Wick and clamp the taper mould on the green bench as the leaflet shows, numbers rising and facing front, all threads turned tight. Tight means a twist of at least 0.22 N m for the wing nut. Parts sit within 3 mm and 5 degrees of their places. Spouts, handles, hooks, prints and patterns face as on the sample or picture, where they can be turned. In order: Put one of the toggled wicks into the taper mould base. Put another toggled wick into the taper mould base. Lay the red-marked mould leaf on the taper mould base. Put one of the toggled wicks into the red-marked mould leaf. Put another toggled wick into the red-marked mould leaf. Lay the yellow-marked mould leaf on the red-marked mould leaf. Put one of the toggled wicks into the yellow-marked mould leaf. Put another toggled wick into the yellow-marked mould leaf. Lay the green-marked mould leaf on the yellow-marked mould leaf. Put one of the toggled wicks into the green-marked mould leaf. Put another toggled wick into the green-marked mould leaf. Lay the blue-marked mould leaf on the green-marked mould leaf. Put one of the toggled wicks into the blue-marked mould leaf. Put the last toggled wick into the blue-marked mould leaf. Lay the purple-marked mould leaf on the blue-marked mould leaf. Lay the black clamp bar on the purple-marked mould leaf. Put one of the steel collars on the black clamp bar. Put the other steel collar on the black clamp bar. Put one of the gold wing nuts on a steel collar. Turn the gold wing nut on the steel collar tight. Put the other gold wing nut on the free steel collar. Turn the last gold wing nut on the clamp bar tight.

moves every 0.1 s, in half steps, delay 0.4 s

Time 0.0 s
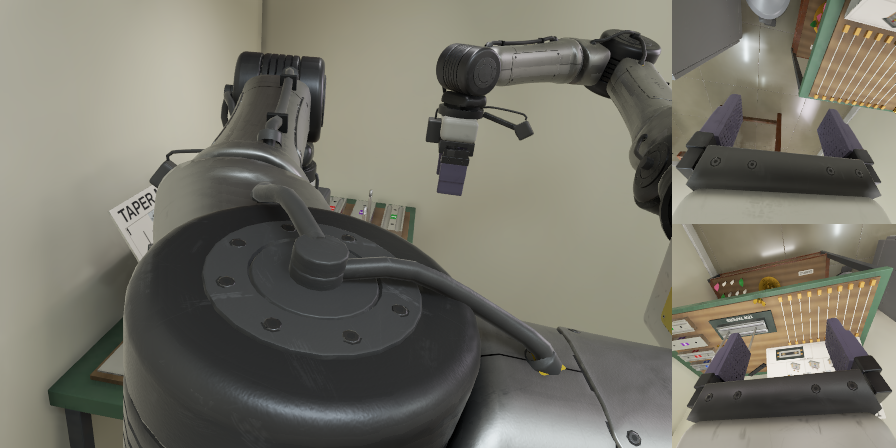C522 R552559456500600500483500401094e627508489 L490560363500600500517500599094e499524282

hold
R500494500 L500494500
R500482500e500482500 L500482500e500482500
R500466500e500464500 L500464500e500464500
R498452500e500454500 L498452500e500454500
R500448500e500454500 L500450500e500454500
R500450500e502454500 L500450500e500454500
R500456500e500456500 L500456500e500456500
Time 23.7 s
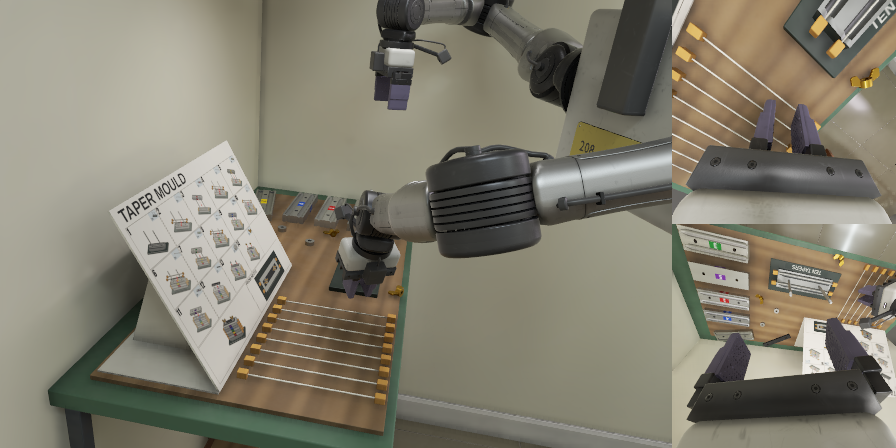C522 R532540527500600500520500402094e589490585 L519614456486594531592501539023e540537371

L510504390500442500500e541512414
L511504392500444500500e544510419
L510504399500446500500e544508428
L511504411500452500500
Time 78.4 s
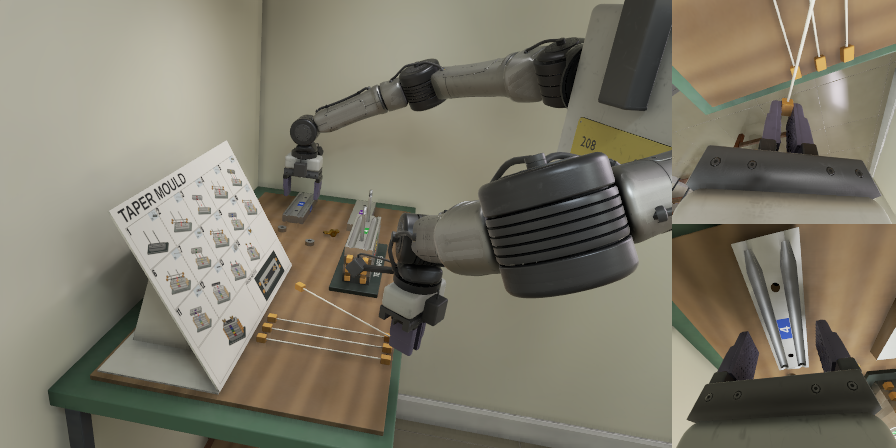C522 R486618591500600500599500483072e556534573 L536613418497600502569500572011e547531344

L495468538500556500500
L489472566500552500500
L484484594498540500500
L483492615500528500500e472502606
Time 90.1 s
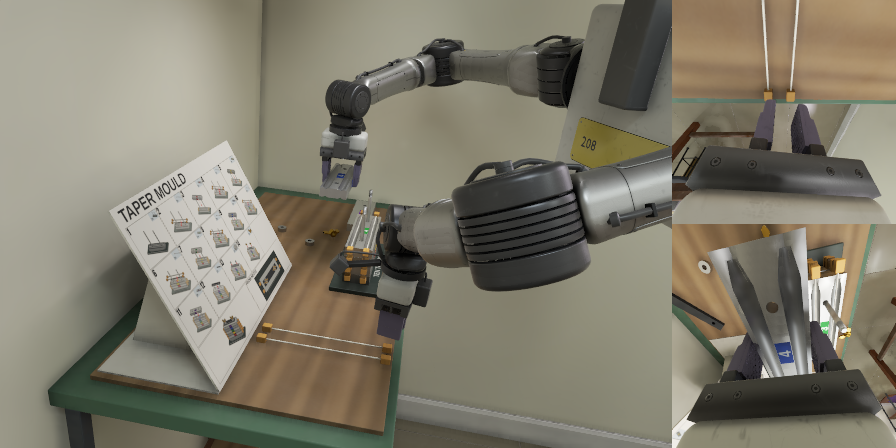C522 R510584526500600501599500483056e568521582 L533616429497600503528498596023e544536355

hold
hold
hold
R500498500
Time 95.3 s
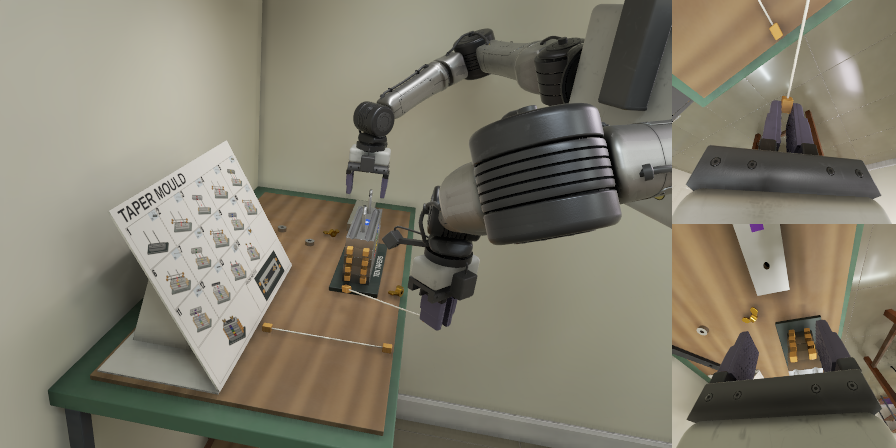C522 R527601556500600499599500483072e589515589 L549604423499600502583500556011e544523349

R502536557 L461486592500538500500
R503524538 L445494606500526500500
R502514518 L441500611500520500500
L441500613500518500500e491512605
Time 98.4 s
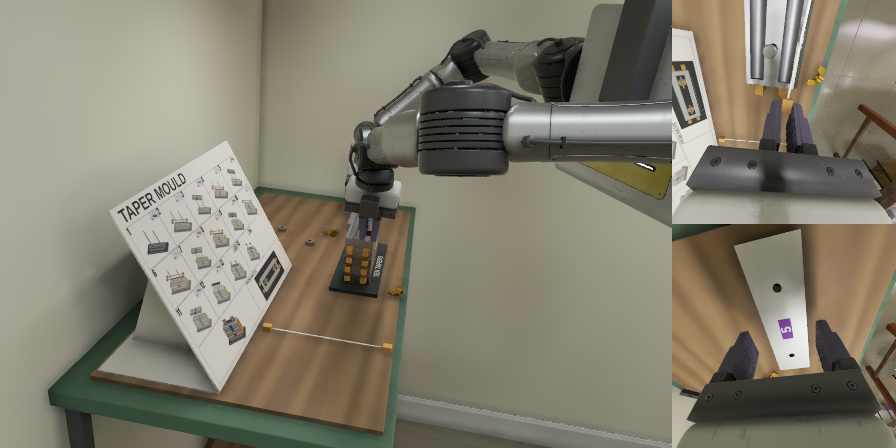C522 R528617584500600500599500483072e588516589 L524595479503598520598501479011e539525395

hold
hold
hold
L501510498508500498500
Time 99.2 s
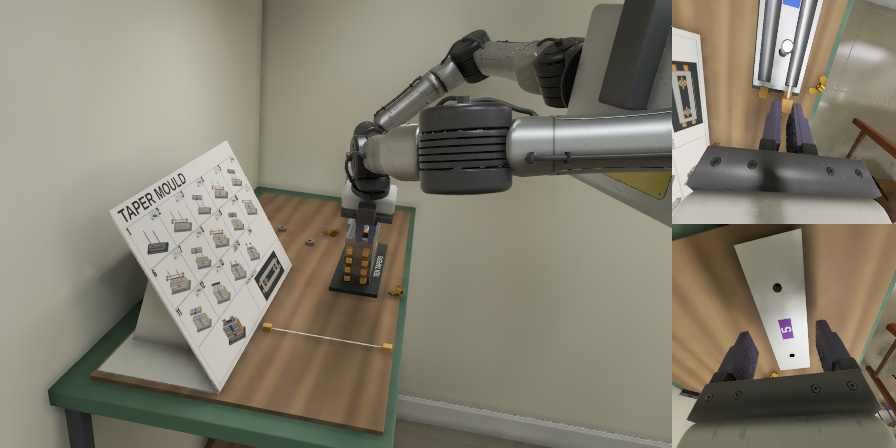C522 R528617584500600500599500483072e588517589 L522597480503596529599501485011e539528391

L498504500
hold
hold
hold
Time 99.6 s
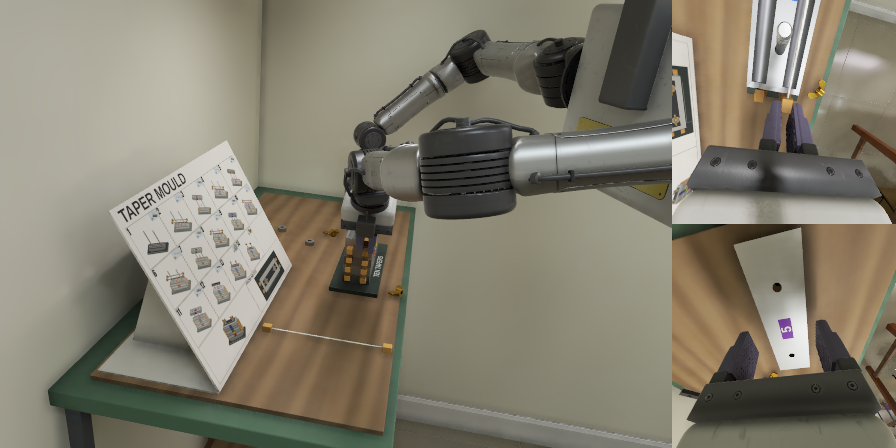C522 R528617584500600500599500483072e588517589 L523601479506593535599500484011e540534387

L501496498
L503478489
L506464476498498499500
L513486452495486497500e495474454
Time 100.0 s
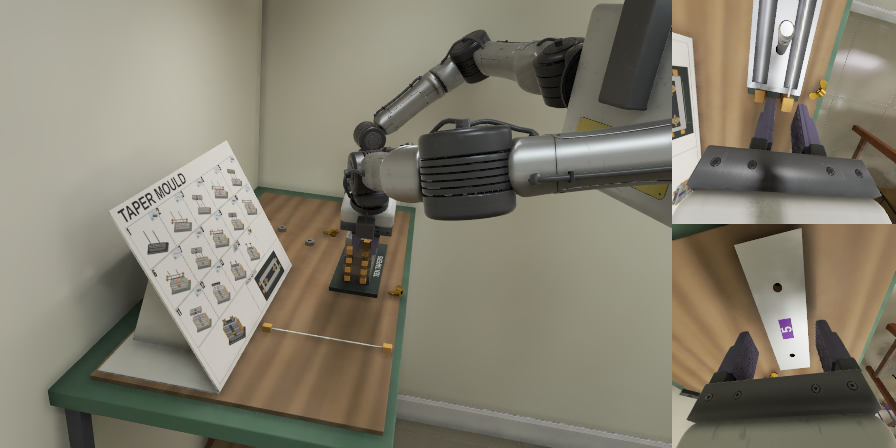C522 R528617584500600500599500483072e588517589 L523601479505593535599500484023e540534387

L520522429495470495500e498486441
L521538425492454494500
L519534434490446492500
L513528445487442491500
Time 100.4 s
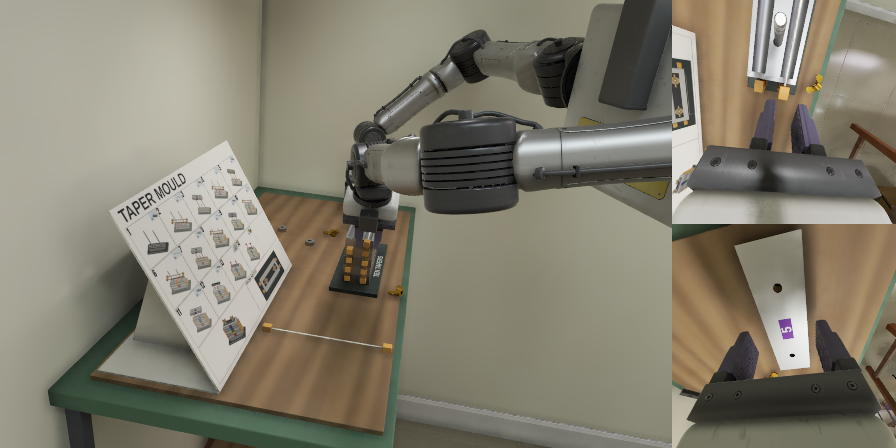C522 R528617584500600500599500483072e588517589 L524597476505594534599500486023e539531384

L512526450487440491500
L514526449487440491500
L514526449487440491500
L512526450487440491500e505510480
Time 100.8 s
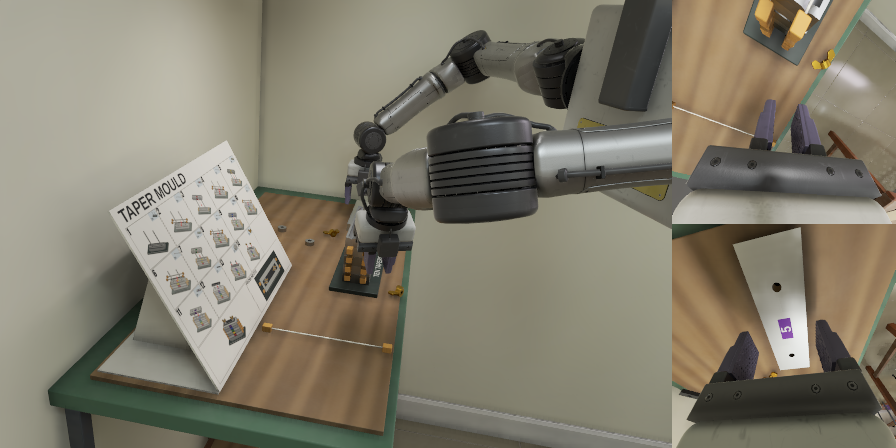C522 R528617584500600500599500483072e588517589 L528603461499596529598495520023e539529373

L513524454487442491500e505510480
L513524452487442491500e507516480
L515524451487440491500e509518477
L515524451488442493500e509516477
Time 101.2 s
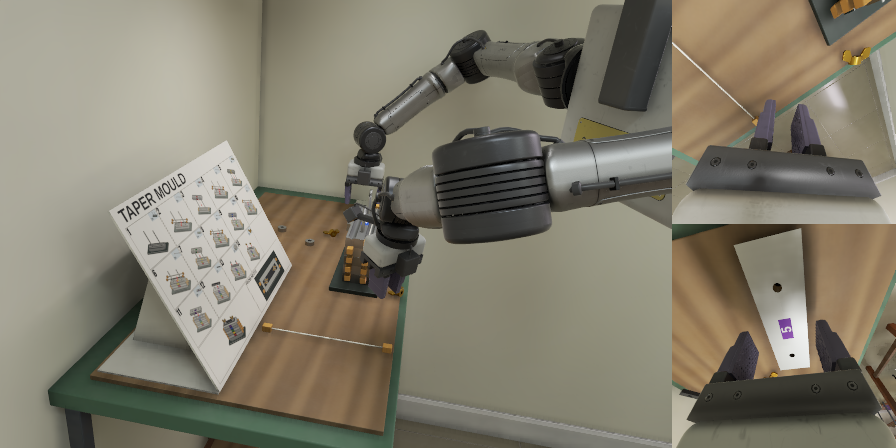C522 R528617584500600500599500483072e588517589 L531609450495598519579493561023e540532367

L514524455490446492500e509516477
L510518465492456494500e508514482
L506512476493468496500
L503506489495484497500
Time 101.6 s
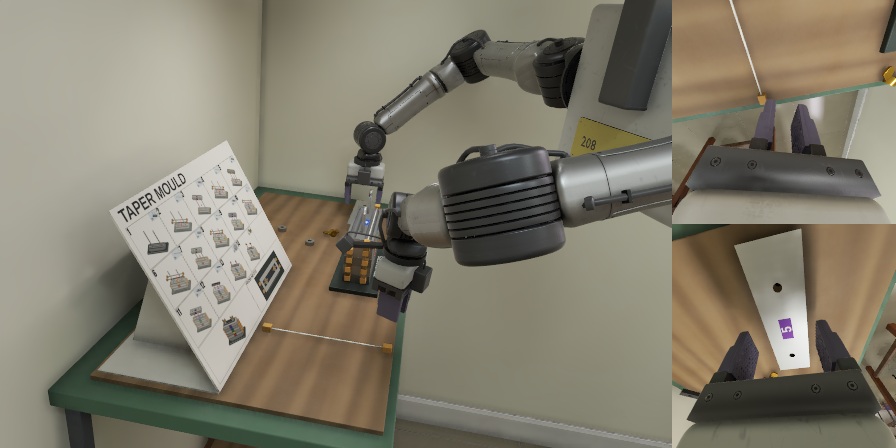C522 R528617584500600500599500483072e588517589 L534614440495600507545496589023e542535362

hold
hold
L500500498
hold
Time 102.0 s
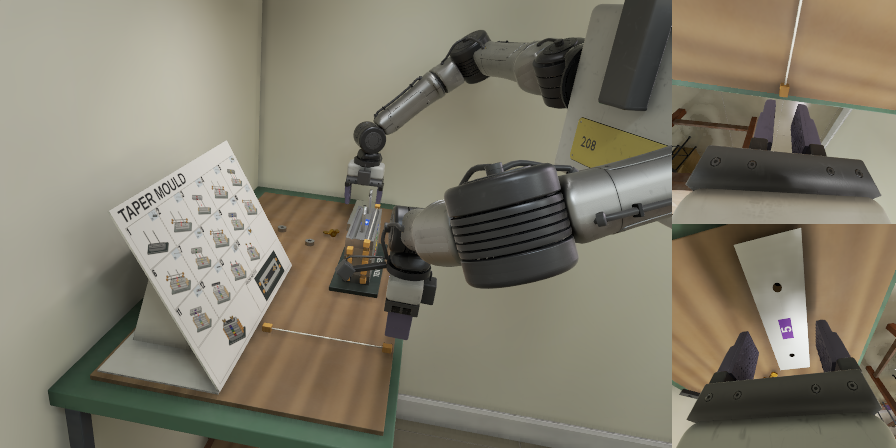C522 R528617584500600500599500483072e588517589 L536618433498600501518500598023e543538359

hold
hold
L500522500
L500544500
L502550501
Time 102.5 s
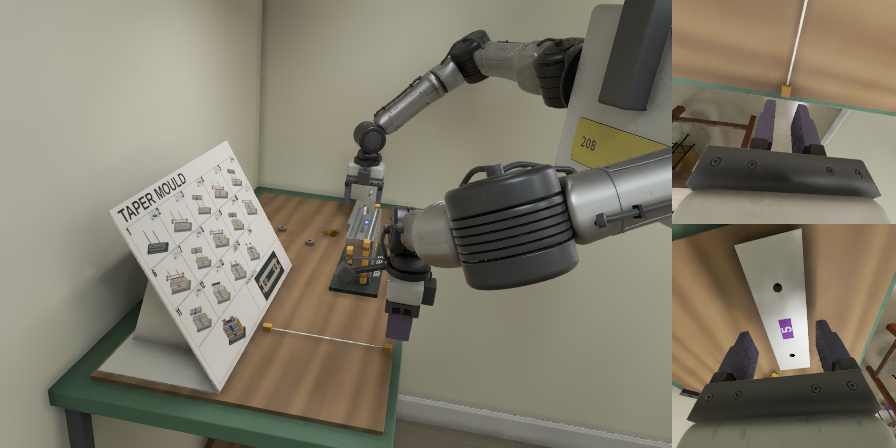C522 R528617584500600500599500483072e588517589 L536618433499600500517500599023e543538358

L502538501500498502477
L500522500
L500508500500500500500
hold
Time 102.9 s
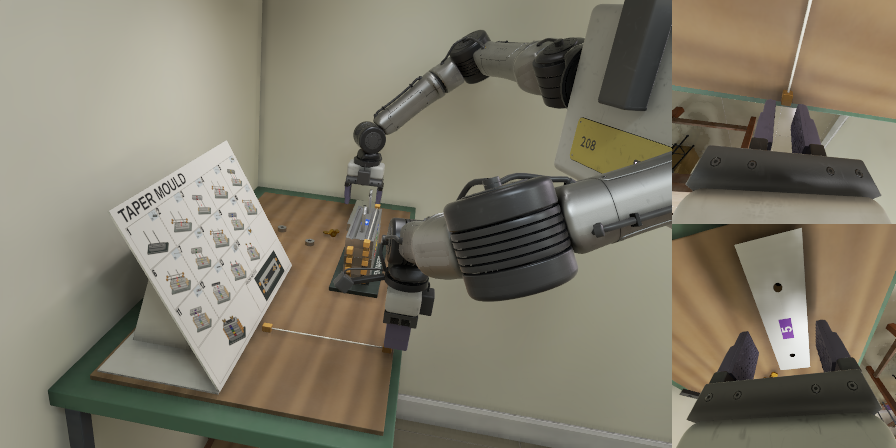C522 R528617584500600500599500483072e588517589 L536624433499600500517500599023e544541359

hold
hold
L500496500
L499474502500502500500
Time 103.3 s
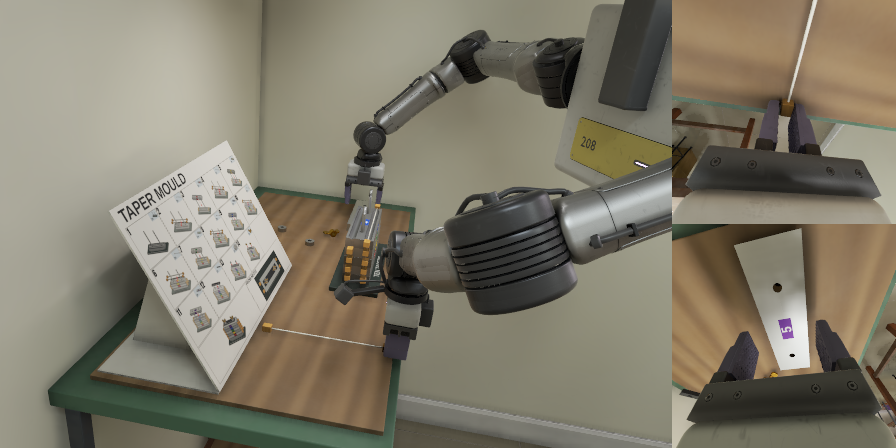C522 R528617584500600500599500483072e588517589 L536628433498600500517500599012e545545360

L494450510500508500500
L487436530500526500500e480452521
L477434551500544500500
L472438564500554500500
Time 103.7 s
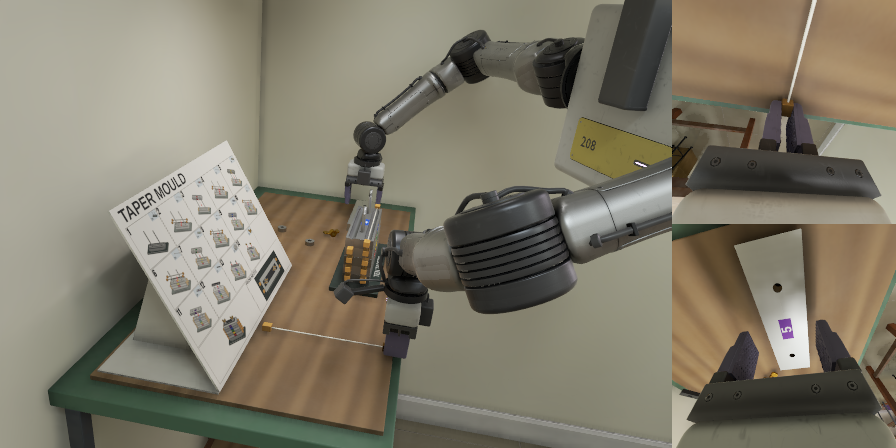C522 R528617584500600500599500483072e588517589 L536627433498600500517500599011e545544360

L471442567500556500500
L473446566500556500500
L470448565500556500500
L469452567500558500500
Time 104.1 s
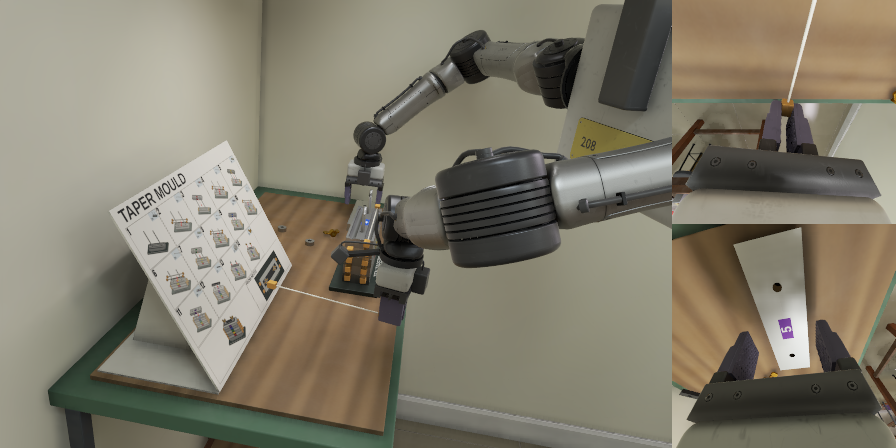C522 R528617584500600500599500483072e588517589 L532614440498600501539500592011e542536364

L467458570500558502500e495472565
L468468574500556502500
L466476574500556500500
L466488574500558500500
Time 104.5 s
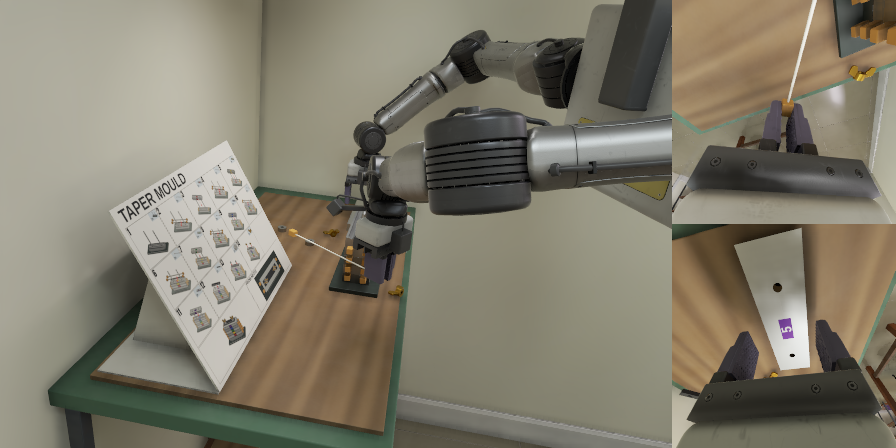C522 R528617584500600500599500483072e588517589 L526602454499600501573500568011e539529376

L467496570500558502500
L476500555502556501500
L488500534500552500500
L496502515500542500500
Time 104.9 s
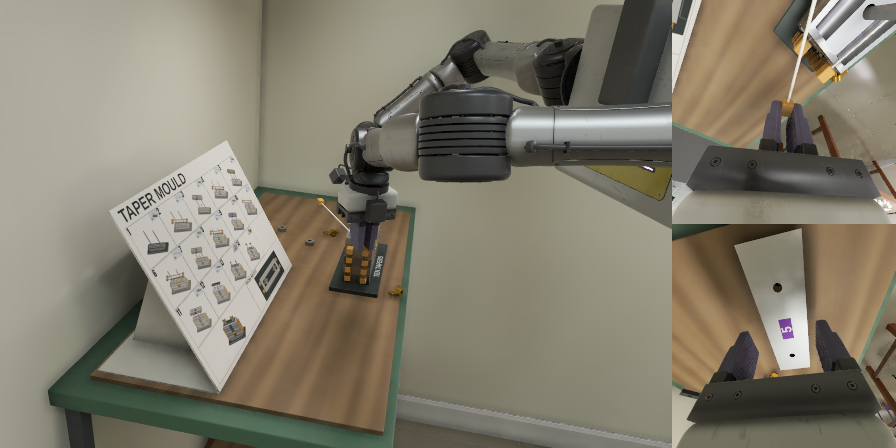C522 R528617584500600500599500483072e588517589 L519596470500600501595500532011e538525391

L501500504500530502500e501494504
L502500500500516502500
hold
hold
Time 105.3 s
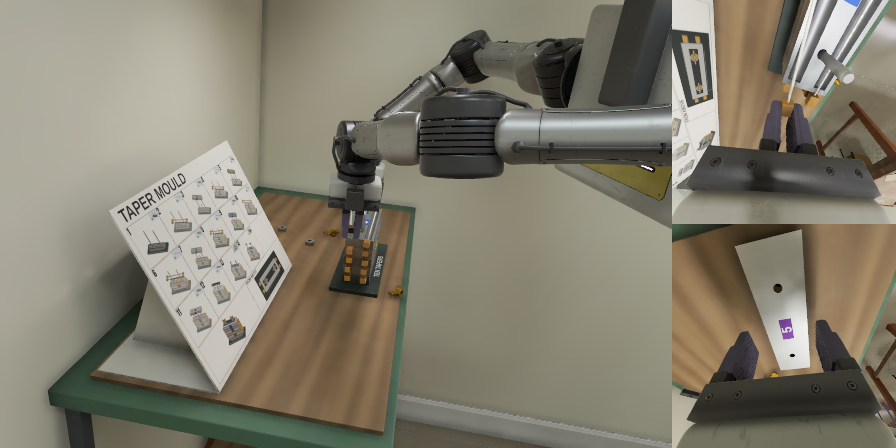C522 R528617584500600500599500483072e588517589 L515595480500600502600500493011e541528404

hold
hold
R502522500 L500516498500500498500
R504544501 L500530498
R504550499 L501532498
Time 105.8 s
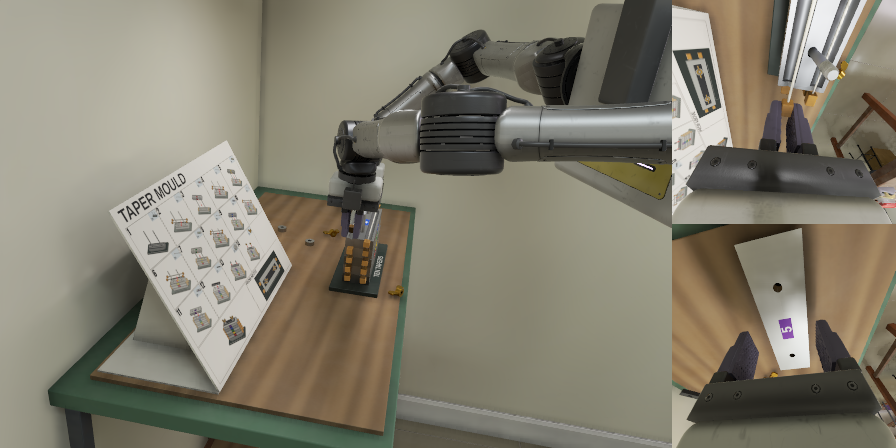C522 R528617584500600500599500483072e588517589 L515596481500600502599501483011e541527405

R502540500500500502471 L502526500500500500512
R500522502 L500516500
R500508500
hold
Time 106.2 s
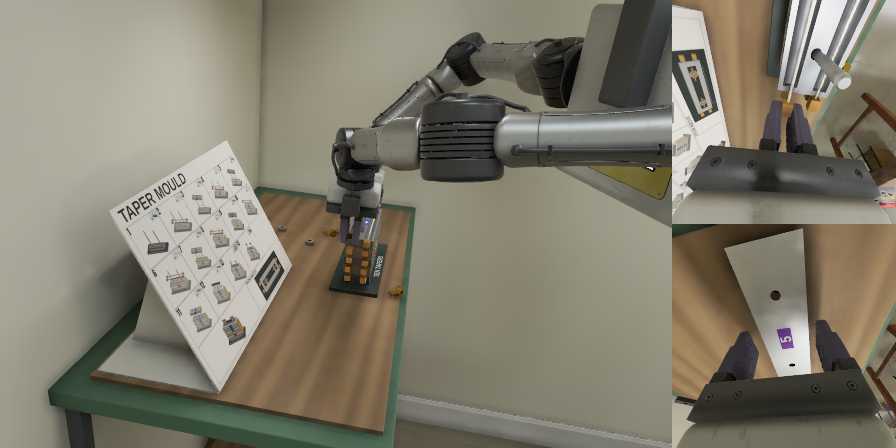C522 R528623584500600500599500483072e586518588 L515600480501600502599500483011e542530406

hold
hold
hold
hold
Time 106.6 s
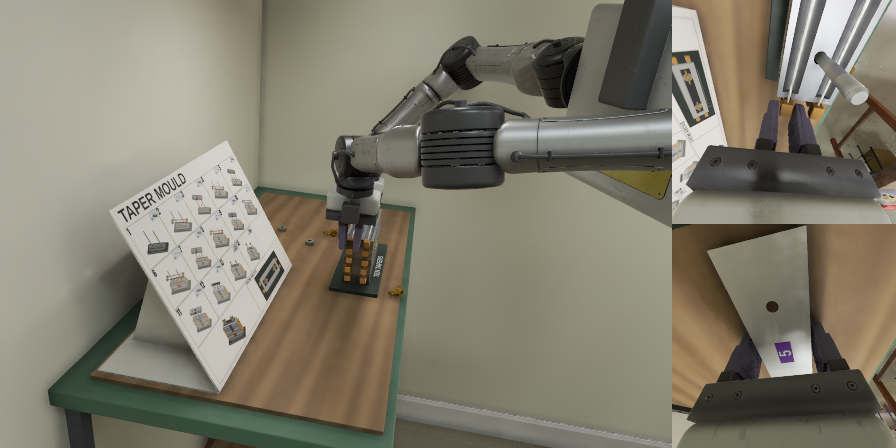C522 R528628584499600500599501483056e583521587 L515602480501600502599500483021e542532406

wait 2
L500496500
L501474496500496500500
R498494500 L506454482500490500500
R498472499 L522462445500474500500e480462433
R492444494 L538482409500458500500e479466396
R476420479 L547496388500448498500e484474384
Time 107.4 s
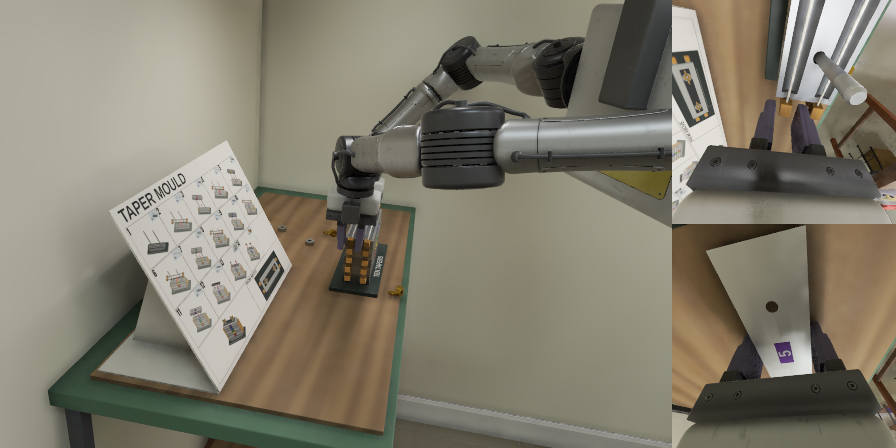C522 R529628584500600500599500483056e583521587 L516602480501600502599500483023e542532406

R460404460 L547500388500446498500
R451400442 L543500397500446498500
R452406429 L539500408500444500500
R462422412 L535502422500442500500
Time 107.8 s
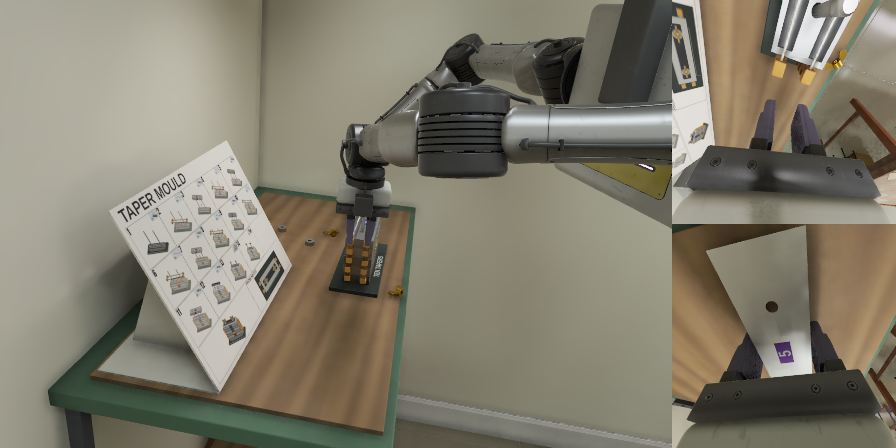C522 R528622583499600500599501483056e586518588 L520595469500600502600500501023e539525393

R472434400 L528502436500442498500
R477444390 L521502450500442498500
R481450389 L515502461498442499500e508498465
R485456386 L512502472498442500500
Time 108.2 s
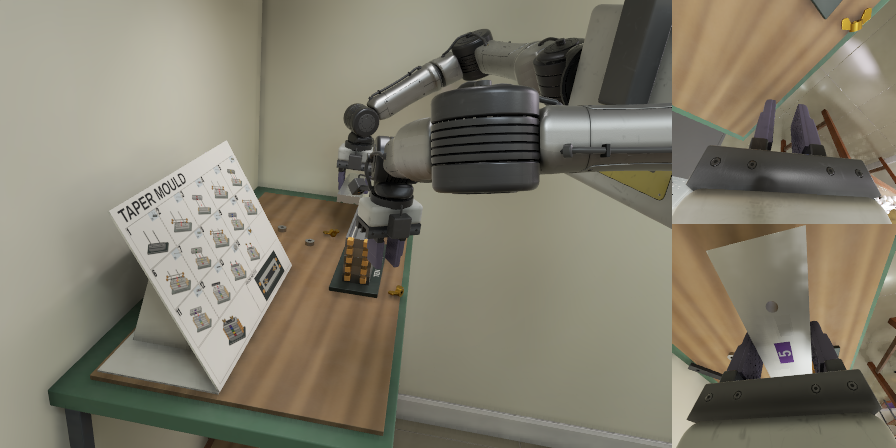C522 R519602572499600500599501483056e588515589 L529595448499600502592500540023e538522370

R487460388e440510482 L509500479500442500500
R489464396e439506478 L505500486500444500500
R491470412 L502500493500448500500
R498480439 L501500498500458500500
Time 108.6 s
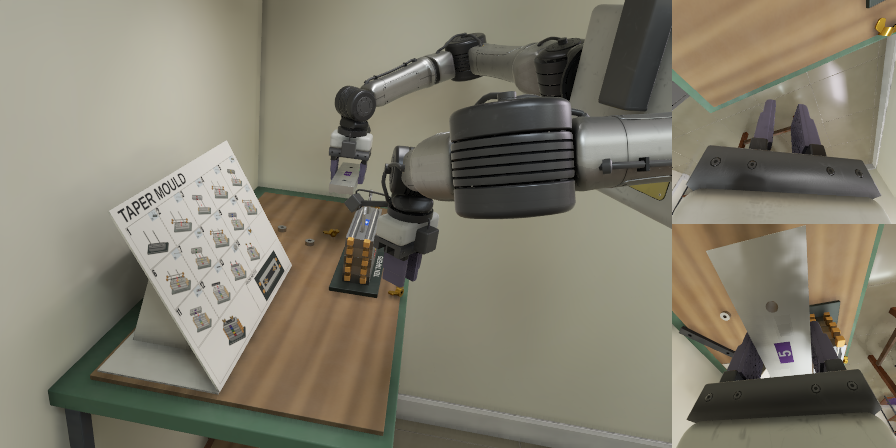C522 R514590549499600500599501483056e582517587 L534595436499600501566500575023e541522358

R499486461 L500500500500470500500
R499492478 L499500502500484500500
R498494490 L499500502
hold
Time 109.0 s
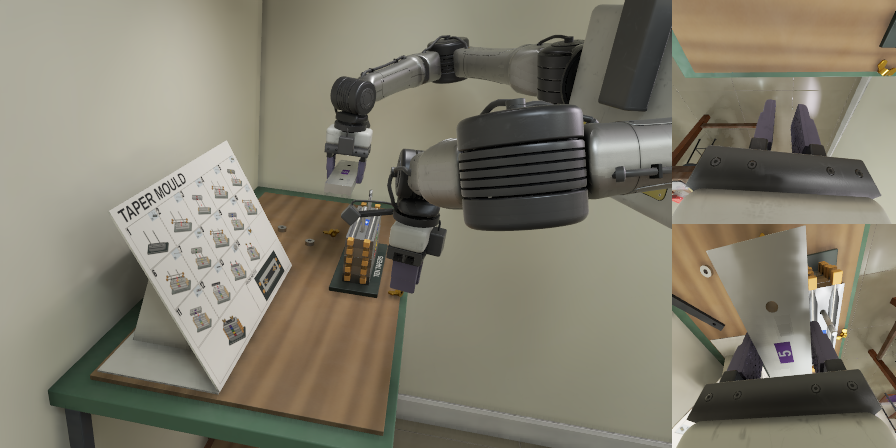C522 R512583527499600500599501483056e570520583 L536595433498600501531500595023e542524355

hold
hold
hold
hold
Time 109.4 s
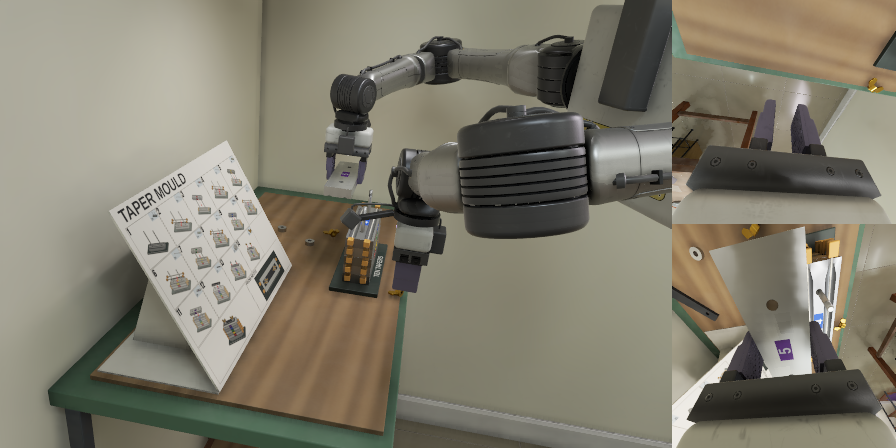C522 R512581521499600500599501483056e566520581 L536595433498600501517500599023e542524355

hold
hold
R500498498
R501498498
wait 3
R514500488
R531502476500500498500
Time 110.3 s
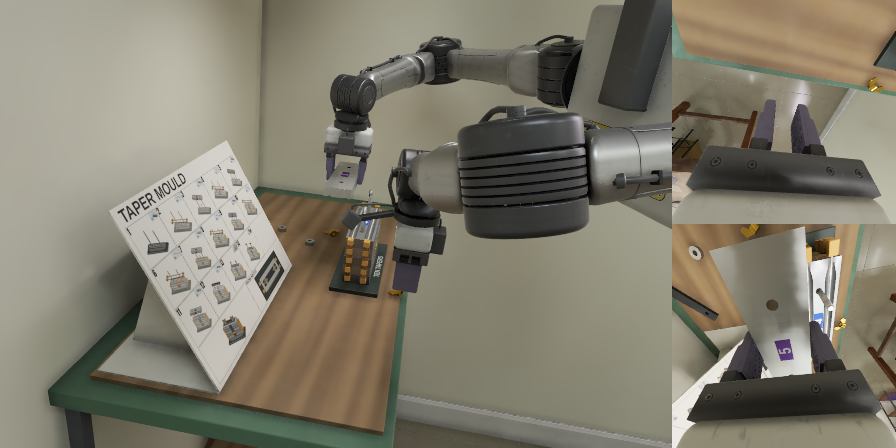C522 R512581521499600500599501483056e566520581 L536595433498600501517500598023e542525355

R543506465501498498500
R545506464
R538506470
R528502479
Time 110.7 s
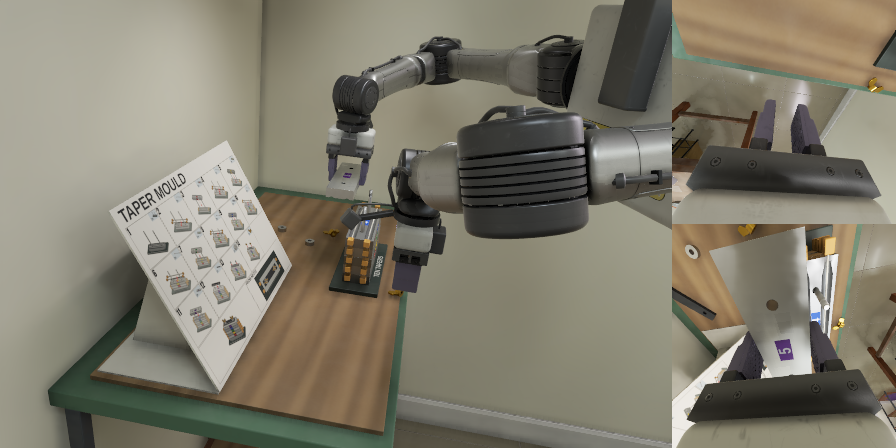C522 R514582519499600500599501483056e566520581 L536595433498600501517500598023e542525355

R517500486
R510502489
R505506495
R502508500
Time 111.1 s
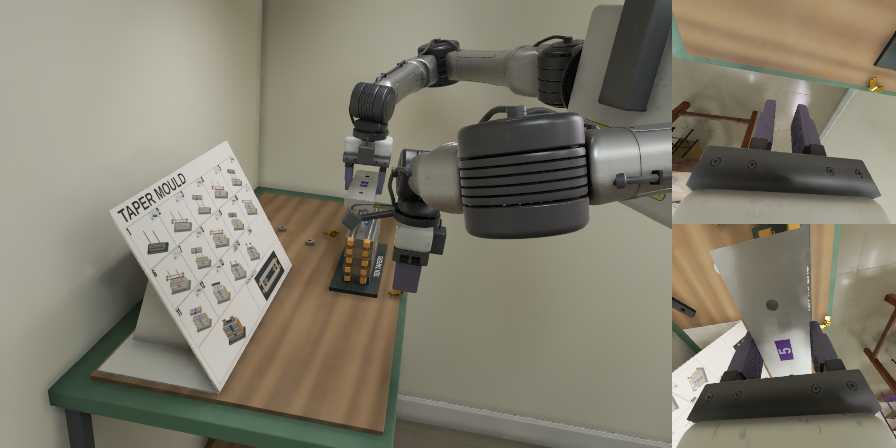C522 R523584513500600501599500484056e565522580 L536595433498600501517500598023e542525355

R500510502
R498512500
hold
hold
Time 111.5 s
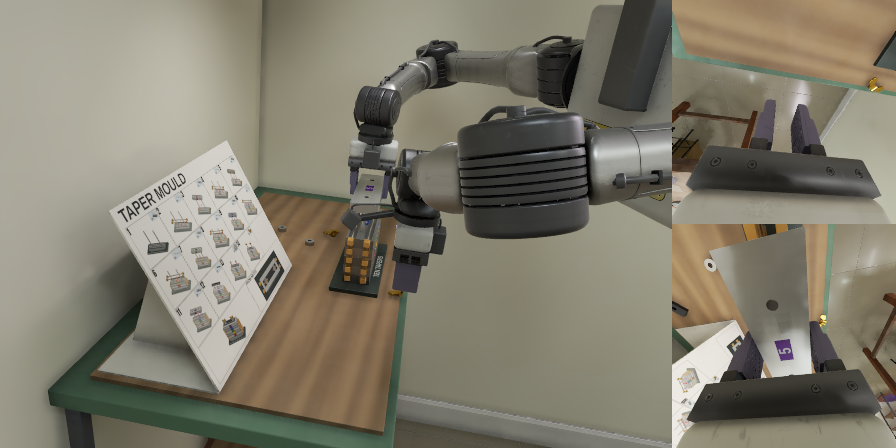C522 R525585511500600501599500484056e564522580 L536595433498600501517500598023e542525355

R500496500
hold
R500500500
R500518500
